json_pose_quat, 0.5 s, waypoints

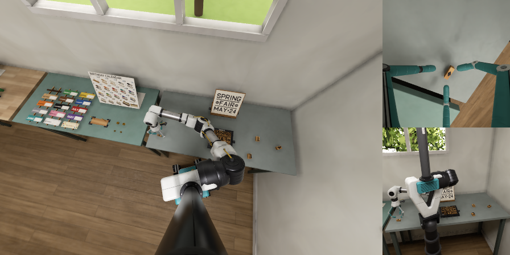R 456 168 40, -1 0 -100, -87 50 1, 58, tips 0 -35 179, 31 18 180, -31 18 180. Base. Camera 34 -15 1121, 35 -9 -93, -24 -97 0
{"arm": {"position": [0.456, 0.168, 0.040], "rotation": [0.003, 0.501, -0.866, -0.002], "gripper": 0.058, "thumb": [0.000, -0.035, 0.179], "index": [0.031, 0.018, 0.180], "middle": [-0.031, 0.018, 0.180]}, "base": [0.000, 0.000, 0.000]}

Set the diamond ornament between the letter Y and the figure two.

{"arm": {"position": [0.459, 0.173, 0.003], "rotation": [-0.001, 0.495, -0.869, 0.000], "thumb": [0.000, -0.035, 0.180]}}
